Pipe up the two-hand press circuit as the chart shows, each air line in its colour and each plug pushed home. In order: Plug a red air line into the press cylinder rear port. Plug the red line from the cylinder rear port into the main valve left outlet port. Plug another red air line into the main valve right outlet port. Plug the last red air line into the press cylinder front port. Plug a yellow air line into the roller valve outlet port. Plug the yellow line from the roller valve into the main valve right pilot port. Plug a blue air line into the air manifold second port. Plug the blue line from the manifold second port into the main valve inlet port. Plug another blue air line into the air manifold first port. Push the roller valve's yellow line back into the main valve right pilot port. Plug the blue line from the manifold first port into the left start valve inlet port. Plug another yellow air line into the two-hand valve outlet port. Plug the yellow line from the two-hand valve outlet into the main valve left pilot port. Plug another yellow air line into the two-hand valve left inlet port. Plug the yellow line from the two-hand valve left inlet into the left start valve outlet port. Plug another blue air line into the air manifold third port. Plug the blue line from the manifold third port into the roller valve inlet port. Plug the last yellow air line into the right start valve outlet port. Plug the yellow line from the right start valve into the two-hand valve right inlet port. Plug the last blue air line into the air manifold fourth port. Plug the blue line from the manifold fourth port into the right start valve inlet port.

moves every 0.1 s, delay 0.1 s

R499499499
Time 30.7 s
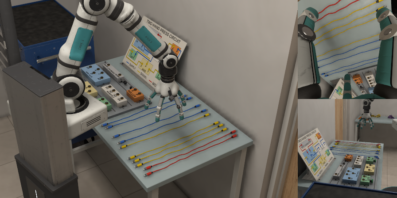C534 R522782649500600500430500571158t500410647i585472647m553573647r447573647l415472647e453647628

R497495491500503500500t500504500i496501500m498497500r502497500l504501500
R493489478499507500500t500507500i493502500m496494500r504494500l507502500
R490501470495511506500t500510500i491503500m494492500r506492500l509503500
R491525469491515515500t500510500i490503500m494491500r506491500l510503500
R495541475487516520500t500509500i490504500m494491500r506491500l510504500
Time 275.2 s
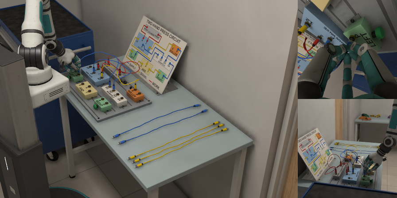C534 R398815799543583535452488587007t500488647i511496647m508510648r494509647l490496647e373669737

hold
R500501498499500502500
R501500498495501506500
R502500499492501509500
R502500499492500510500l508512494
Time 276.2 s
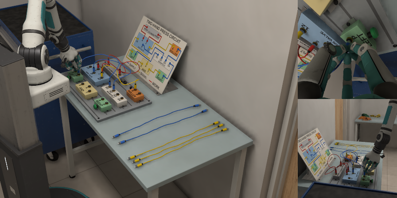C534 R398815799530592524454491589007t500488647i511496647m507510648r494509647l490496647e378668736

R501510498
R501509498r504484491
hold
R500507497
R500503497l508513493
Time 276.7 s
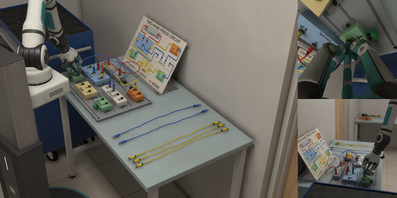C534 R398817799530592525454491589007t500488647i511496647m507510648r494509647l490496647e378669736

R501499498
R501497498
R500496498l508514493
R500496498
hold
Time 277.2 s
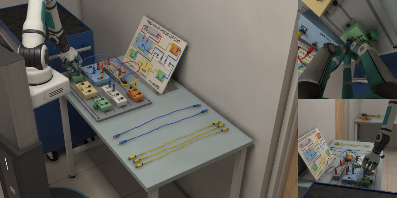C534 R398816799529593523454492589007t500488647i511496647m507510648r494509647l490496647e378668735

Rl508514493
R500497499
Rr504484491
hold
hold
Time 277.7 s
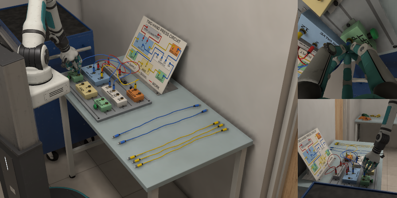C534 R398816799529593523454492589007t500488647i511496647m508510648r494509647l491496647e378668735

R499494498
R499490498r504483491
R500488499
R500490499r500495498l505509495
Rr499499500l501502499
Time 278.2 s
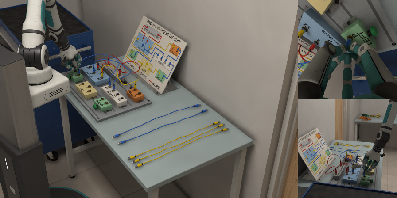C534 R398812799529593524454492589006t500488647i511496647m508510648r495507646l491498646e378665733

R500498498r499500500l500500499
Rl500499500
Rr500499499
Rt500500499i500500499m499500499r499500499l499499500
Rt500497499i503499499m501502498r497503499l496499499
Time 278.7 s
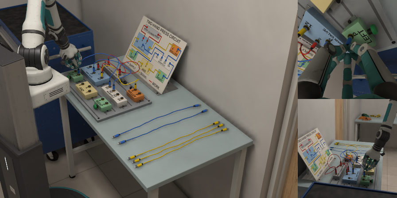C534 R398811799529593523454492589008t500488647i511496647m508510648r494509647l489497647e378665732

Rt500493499i507498499m503505499r495506500l493498500
Rt500492500i508497500m504506499r495507500l492497500
Rt500494500
hold
hold
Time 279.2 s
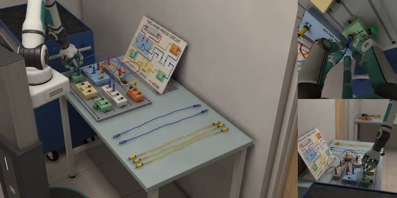C534 R398811799529593523454492589025t500479647i520493647m512516646r488517647l481494647e378665732

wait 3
R501499499500501500500
R502500500499507503500
R502501501498513506500
R502502502498516506500
R502502502498517506500
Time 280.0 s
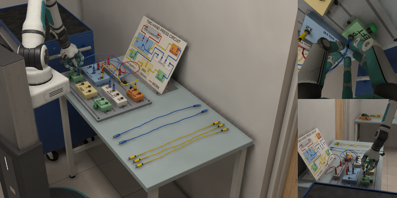C534 R399812799527595518467492594025t500479647i520493647m512516646r488517647l480493647e379666734

R503501502498517507500
R503501502498516507500
R503501502498516507500
R502501502498515506500
R501501500499509504500
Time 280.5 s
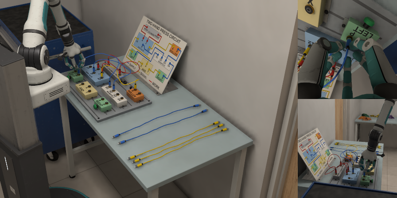C534 R400813801518598506499494600025t500479647i520493647m512516646r488517647l480493647e383670737

hold
hold
R501504499500500500500t500502500i498501500m499499500r501498500l502501500
R501510500t500505500i495502500m497496500r503496500l505502500
R501508500
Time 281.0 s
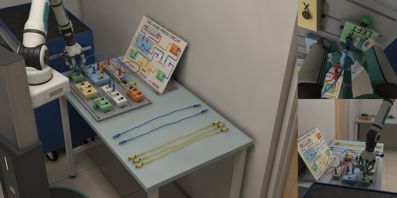C534 R400815801516599505505494600024t500480647i519494647m512516646r488516647l481494647e383672739

R500503499t500505500i494502500m497496500r503496500l505502500
Rt500505500i494502500m497496500r503496500l506502500
Rt500505500i494502500m497496500r503496500l506502500
Rt500505500i494502499m497496500r503495500l506502499
Rt500505500i498501499m497495500r503495500l506502499
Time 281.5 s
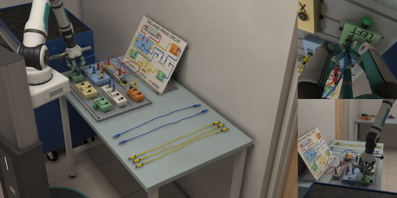C534 R400817801516599505505494600010t500488647i512496648m508511647r492511647l488496648e384672739

R500499498t500500499m497495499r504495499l504501500
Rm496494501r505494501l502500499
R500501498t500503499i496501498m495494501r503497498l504501498
R500503498t500516492i479507487m488483486r513483485l521507486
R500505498t500528482i465512470m479471466r522471466l536512469
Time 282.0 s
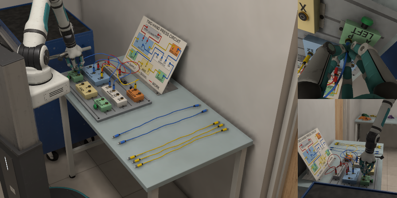C534 R400817801516599505505494600004t500488647i512496648m505507650r494507649l489496648e383672739

R500507497t500535471i458514456m474465449r527464452l544515453
R501506498t500533472i461513459m475465453r527465454l543514454
Rt500532473m476466455
R502503499m476467457l542513456
R502500498t500531474
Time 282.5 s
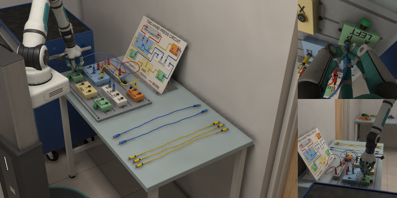C534 R399817801516599505505494600000t500492646i508498645m503506646r494507647l492498647e383672739

R503498498
R502497499
hold
hold
hold
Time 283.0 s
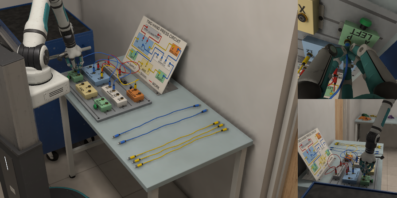C534 R399817801515599505505494600001t500492646i508497645m503506646r494508648l493499646e384672739

R502501498
R502504498
R502503498
R502501498
hold
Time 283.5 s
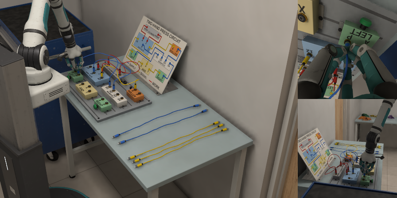C534 R399817801516599505505494600001t500492646i508498645m504506646r494508648l493499646e383672739

hold
Ri462513461m477466458r526464455l540511458
R502500498t500522483i471510473m482474471r521471468l531509471
Rt500503495i492503492m496493491r507491489l508502491
Rt500489501i510497501m507508500r495506498l490496500
R502498499t500487501i513496502m509511500r494508499l488495500
R501494499t500486502i514496503m510512502r493510501l487495501
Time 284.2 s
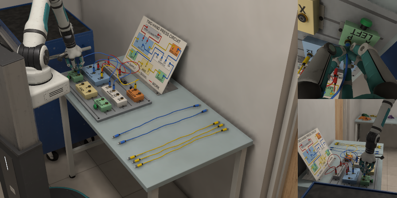C534 R400817801516599505505494600007t500488645i510497644m506509645r493509645l489497645e384672739

R500492499t500494501i509497502m506507501r495507501l492497501
R500491499i502499501m502502501r498502501l497499501
R500494498t500502500l500500501
Rl501500501
R500499499t500501500m499499500
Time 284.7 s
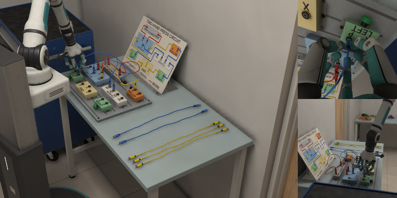C534 R400814801516599505505494600027t500479647i521493647m513518647r487517647l479493647e383670737

Rr501500500l501500500
hold
R501496499t500498500i501500500m501501500r499501500l499500500
R508484503503502499500r499501500
R516470507506503499500
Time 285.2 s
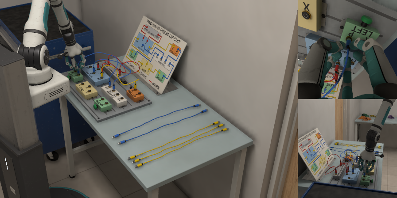C534 R401813801517598505505494600026t500479647i520493647m513517646r487517647l480493647e384669736

R522458509510500496500
R527452509513497493500
R530450505514494491500
R533454496514493490500
R534467478511494492500
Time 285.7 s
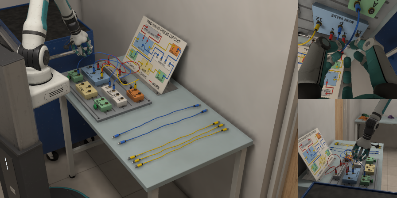C534 R415789806526593527499472596029t500477647i521493647m513518647r487518647l479493647e386655719

R535482460507495494500
R534492450504495497500
R532498447502495500500
R531501446502496501500
R530502446503497501500
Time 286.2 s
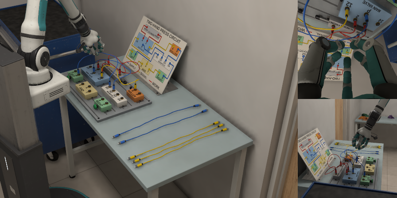C534 R434782783528587540487462592029t500477647i521493647m513518647r487518647l479493647e390647700

R527501452503499500500
R524501458503500500500
R524501459503500500500
R528501453504502500500
R531501448506503502500
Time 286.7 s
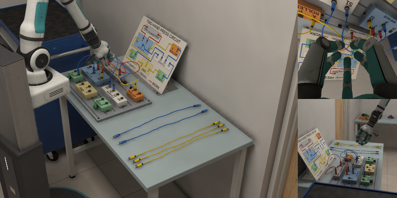C534 R448784759526585546486456589029t500477647i521493647m513518647r487518647l479493647e394645689

R531502446506504504500
R530503446505504507500
R530505447504503510500
R529509446503502512500
R525514445501500514500
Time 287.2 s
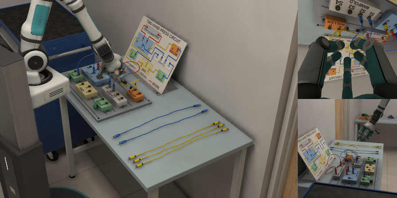C534 R465786729518582554497446584029t500477647i521493647m513518647r487518647l479493647e406647680

R523518444498497515500
R521521445495494516500
R520523446493491516500
R519524446489488516500
R519524447486486515500
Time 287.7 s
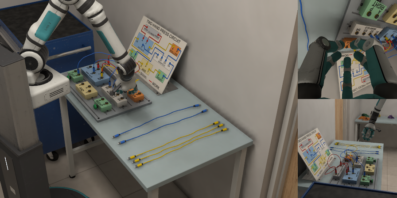C534 R475797699487587548504452587029t500477647i521493647m513518647r487518647l479493647e429659670

R519524449482484514500
R519524449479483513500
R520523450477483512500
R520523451476483511500
R519524452475484510500
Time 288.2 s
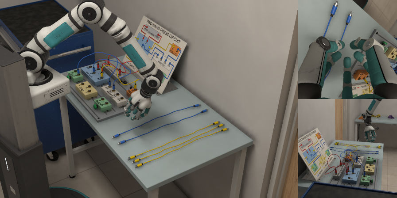C534 R485810668454589508485484598029t500477647i521493647m513518647r487518647l479493647e449679668

R518524453475485509500
R515521458478488507500
R513518465483491504500
R511514472489496501500
R508510480495500499500
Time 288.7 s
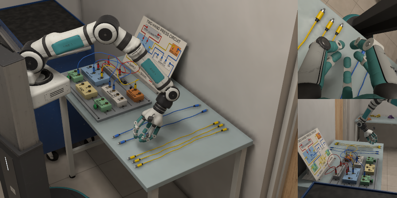C534 R493821642445576466466517592029t500477647i521493647m513518647r487518647l479493647e459700667

R504505490
hold
hold
hold
hold
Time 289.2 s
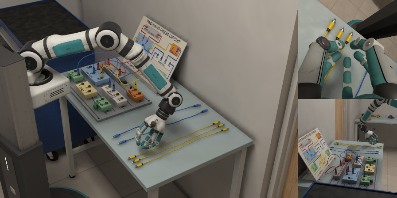C534 R495823638445575464467520592029t500477647i521493647m513518647r487518647l479493647e460702666

R499499501500500500500
R498499502
hold
hold
R497500500
R492506497499498501500
